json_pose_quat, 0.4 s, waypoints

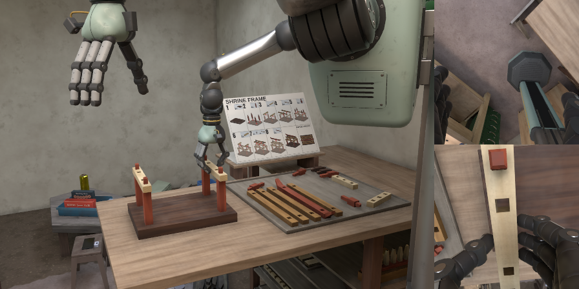R 564 -270 160, 2 2 -100, 67 74 3, 24, tips 0 -22 145, 23 20 147, 0 20 146, -23 20 147. L 429 316 485, 0 0 -100, 0 -100 0, 126, tips 0 76 145, 23 -74 147, 0 -74 147, -23 -74 147. Base. Camera -62 863 559, 46 -86 -24, -89 -46 -3
{"right": {"position": [0.564, -0.270, 0.160], "rotation": [0.003, 0.361, 0.932, 0.013], "gripper": 0.024, "thumb": [0.000, -0.022, 0.145], "index": [0.023, 0.020, 0.147], "middle": [0.000, 0.020, 0.146], "ring": [-0.023, 0.020, 0.147]}, "left": {"position": [0.429, 0.316, 0.485], "rotation": [0.000, 1.000, 0.000, -0.001], "gripper": 0.126, "thumb": [0.000, 0.076, 0.145], "index": [0.023, -0.074, 0.147], "middle": [0.000, -0.074, 0.147], "ring": [-0.023, -0.074, 0.147]}, "base": [0.000, 0.000, 0.000]}

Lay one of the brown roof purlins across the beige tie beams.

{"right": {"position": [0.564, -0.270, 0.163], "gripper": 0.033, "thumb": [0.000, -0.026, 0.145], "index": [0.023, 0.025, 0.147], "middle": [0.000, 0.025, 0.146], "ring": [-0.023, 0.025, 0.147]}}
